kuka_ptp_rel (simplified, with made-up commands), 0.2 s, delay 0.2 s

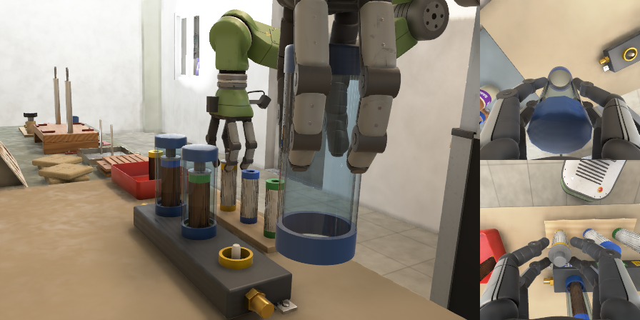R joints -10 -25 70 58 134 129 34, 453 -132 113, 0 0 -100, -34 94 0, 31, tips 19 -24 147, 18 24 147, -18 23 147, -18 -24 146. L joints 30 5 78 28 58 -145 107, 501 437 252, 0 0 -100, -20 -98 0, 35, tips 19 25 145, 18 -26 145, -18 -26 145, -18 26 145. Torso joints 814. Base. Camera 617 707 300, -21 -95 -21, -98 21 3

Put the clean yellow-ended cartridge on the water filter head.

R: GRIP(0.0)
R: SET_thumb({thumb_x 0.0, thumb_y 4.9, thumb_z -2.0})
R: SET_index({index_x 0.0, index_y -6.8, index_z -2.9})
R: SET_middle({middle_x 0.0, middle_y -7.3, middle_z -2.9})
R: SET_ring({ring_x 0.0, ring_y 6.9, ring_z -2.4})
L: GRIP(20.6)
